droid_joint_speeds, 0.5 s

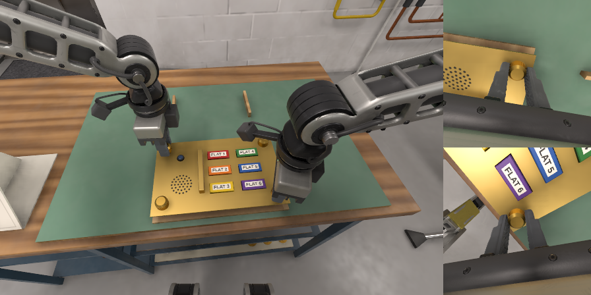R joints 98 38 -113 132 -98 72 -162, 295 -115 65, 0 0 -100, 97 -25 -1, 24. L joints 111 30 -129 109 -80 58 162, 405 131 65, 0 0 -100, 100 4 0, 24. Torso joints 425. Base. Head 0 53. Camera 114 0 449, 60 0 -80, 0 -100 0

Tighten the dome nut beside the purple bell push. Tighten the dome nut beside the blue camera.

[0.00, 0.00, 0.00, 0.00, 0.00, 0.00, -0.05, 0.82, 0.01, 0.00, 0.01, 0.00, 0.01, 0.01, 0.06, 0.81, 0.000, 0.000, 0.000, 0.000, 0.00, 0.00]
